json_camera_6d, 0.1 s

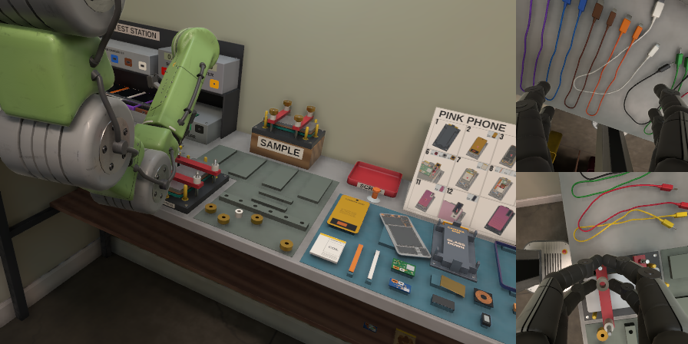R -227 -65 888, -42 69 59, 53 -34 77, 0, tips 18 -5 146, 18 7 146, -18 15 146, -18 -14 146. L -566 -246 1085, -12 88 46, 99 13 1, 126, tips 18 74 147, 18 -74 147, -18 -74 147, -18 74 147. Base. Camera 498, 11 -88 -46
{"right": {"position": [-0.227, -0.065, 0.888], "rotation": [-0.736, -0.637, 0.228, 0.534, -0.340, 0.774], "gripper": 0.000, "thumb": [0.018, -0.005, 0.146], "index": [0.018, 0.007, 0.146], "middle": [-0.018, 0.015, 0.146], "ring": [-0.018, -0.014, 0.146]}, "left": {"position": [-0.566, -0.246, 1.085], "rotation": [0.050, -0.460, 0.886, 0.992, 0.126, 0.009], "gripper": 0.126, "thumb": [0.018, 0.074, 0.147], "index": [0.018, -0.074, 0.147], "middle": [-0.018, -0.074, 0.147], "ring": [-0.018, 0.074, 0.147]}, "base": [0.000, 0.000, 0.000]}

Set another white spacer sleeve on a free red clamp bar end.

{"right": {"position": [-0.245, -0.066, 0.896], "rotation": [-0.749, -0.629, 0.210, 0.512, -0.346, 0.786], "gripper": 0.000, "thumb": [0.018, -0.003, 0.145], "index": [0.018, 0.003, 0.144], "middle": [-0.018, 0.010, 0.145], "ring": [-0.018, -0.009, 0.144]}, "left": {"position": [-0.566, -0.246, 1.084], "rotation": [0.050, -0.461, 0.886, 0.992, 0.125, 0.009], "gripper": 0.126, "thumb": [0.018, 0.074, 0.147], "index": [0.018, -0.074, 0.147], "middle": [-0.018, -0.074, 0.147], "ring": [-0.018, 0.074, 0.147]}, "base": [0.000, 0.000, 0.000]}
